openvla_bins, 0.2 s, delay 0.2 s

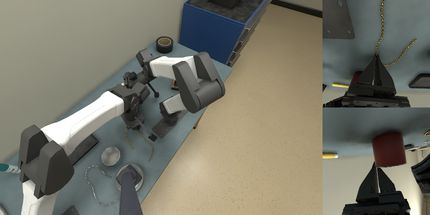R -164 -58 697, -85 45 29, 26 83 -50, 4. L -108 98 658, -11 37 92, -81 51 -30, 3. Camera 1479, 0 -51 -86

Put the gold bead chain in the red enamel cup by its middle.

128 128 128 128 128 128 5 127 126 119 126 125 125 0
